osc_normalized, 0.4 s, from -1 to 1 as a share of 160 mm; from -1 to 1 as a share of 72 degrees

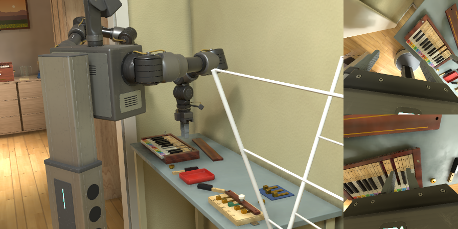R 497 -82 107, -1 0 -100, -50 -87 0, 30. L 521 265 298, 0 0 -100, 0 -100 0, 110. Base. Camera -1131 -1339 677, 75 62 -22, 62 -78 -5

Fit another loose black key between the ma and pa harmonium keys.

[0.000, 0.000, 0.000, 0.000, 0.000, 0.000, 0.46, 0.000, 0.000, 0.000, 0.000, 0.000, 0.000, -1.00, -0.028, 0.001, -0.043]
